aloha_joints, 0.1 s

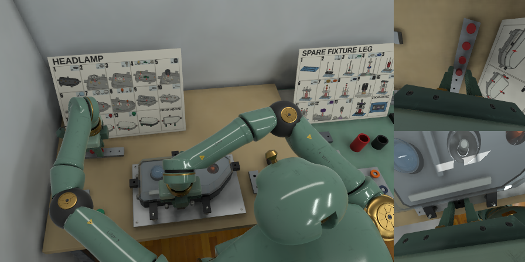R joints 128 -16 -99 87 -97 93 -95, 381 155 63, 0 -1 -100, -23 -97 1, 23. L joints 112 38 -96 59 -120 108 60, 667 344 33, -1 0 -100, 96 -26 -1, 28. Torso joints 170. Base. Camera 72 259 902, 52 -24 -82, -37 -93 4
[1.952, 0.672, -1.684, 1.022, -2.092, 1.893, 1.043, 0.25, 2.232, -0.285, -1.723, 1.521, -1.690, 1.627, -1.655, 0.21, 0.170, 0.000, 0.000, 0.000]

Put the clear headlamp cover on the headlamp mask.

[1.952, 0.672, -1.685, 1.021, -2.092, 1.893, 1.042, 0.00, 2.232, -0.285, -1.723, 1.517, -1.689, 1.629, -1.660, 0.35, 0.170, 0.000, 0.000, 0.000]
